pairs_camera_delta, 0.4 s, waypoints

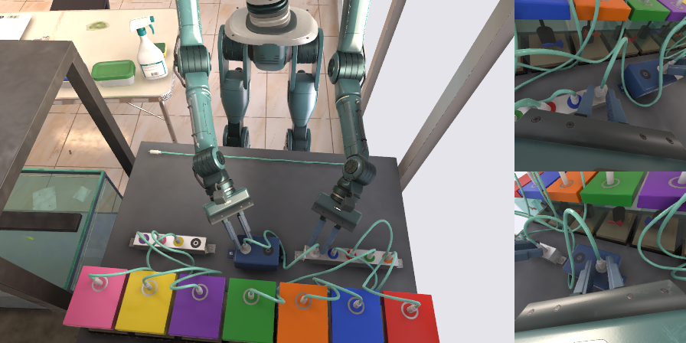R -34 170 846, 39 92 9, -88 40 -25, 22. L 150 182 856, -45 88 13, -83 -47 30, 22. Base. Camera 881, -1 -53 -85

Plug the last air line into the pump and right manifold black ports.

R: position x=-8 y=-27 z=-11 rotation rx=-0.2 ry=-0.7 rz=-0.2 | L: position x=+12 y=-28 z=-14 rotation rx=-0.4 ry=+0.9 rz=+0.0 | base forward=+0 left=+0 turn_left=+0.0
